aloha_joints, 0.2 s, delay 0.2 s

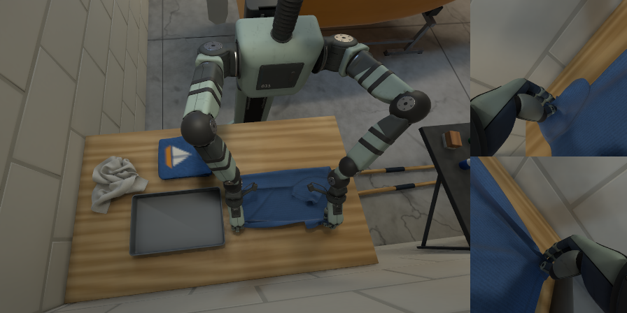R joints 109 13 19 101 13 38 -12, 569 -173 30, 18 1 -98, 98 0 18, 1, tips 14 36 102, 17 50 105, 3 50 104, -10 47 103. L joints 110 21 35 97 25 31 -20, 601 158 79, 17 -1 -99, -99 0 -17, 0, tips 10 -38 102, 17 -48 106, 3 -48 105, -11 -42 103. Torso joints 754. Base. Camera 636 -225 982, -35 7 -94, 11 99 3
[1.924, 0.368, 0.607, 1.689, 0.444, 0.535, -0.353, 0.00, 0.010, -0.038, 0.102, 0.017, -0.048, 0.106, 0.003, -0.048, 0.105, -0.011, -0.042, 0.103, 1.906, 0.233, 0.338, 1.757, 0.234, 0.658, -0.214, 0.02, 0.014, 0.036, 0.102, 0.017, 0.050, 0.105, 0.003, 0.050, 0.104, -0.010, 0.047, 0.103, 0.754, 0.000, 0.000, 0.000]

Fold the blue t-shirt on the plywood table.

[1.973, 0.416, 0.599, 1.879, 0.473, 0.689, -0.304, 0.00, 0.015, -0.049, 0.098, 0.017, -0.037, 0.101, 0.003, -0.043, 0.103, -0.011, -0.043, 0.102, 1.916, 0.239, 0.333, 1.823, 0.231, 0.755, -0.204, 0.00, 0.015, 0.046, 0.098, 0.017, 0.042, 0.102, 0.003, 0.047, 0.103, -0.010, 0.047, 0.102, 0.755, 0.000, 0.000, 0.000]
